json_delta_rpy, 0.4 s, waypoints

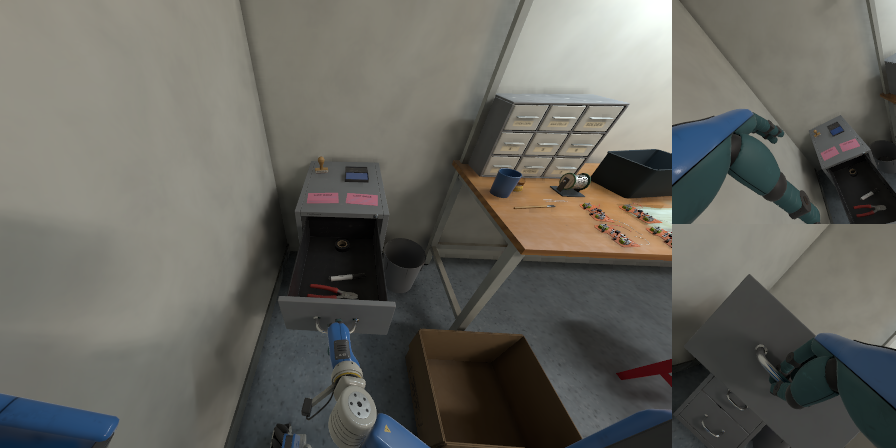R 414 2 66, 56 5 -83, 83 6 56, 0, tips 18 44 123, 25 54 126, 5 46 122. L 376 81 910, 20 -14 -97, -97 -17 -17, 96, tips 15 12 123, 21 -106 124, 4 -106 125. Base. Head 0 40. Camera 137 0 692, 76 0 -64, 0 -100 0

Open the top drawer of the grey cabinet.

{"right": {"position": {"x": -3.1, "y": 1.2, "z": 2.8}, "rotation": {"roll": -0.3, "pitch": 0.1, "yaw": 0.4}, "grip": 0.31, "thumb": {"thumb_x": -2.9, "thumb_y": -25.9, "thumb_z": 0.0}, "index": {"index_x": -3.6, "index_y": 20.9, "index_z": -1.7}, "middle": {"middle_x": -1.7, "middle_y": 24.5, "middle_z": 1.4}}, "left": {"position": {"x": -0.4, "y": 0.3, "z": 0.1}, "rotation": {"roll": 0.0, "pitch": -0.1, "yaw": 0.0}}, "base": {"forward": 0.1, "left": 0.0, "turn_left": 0.0}}
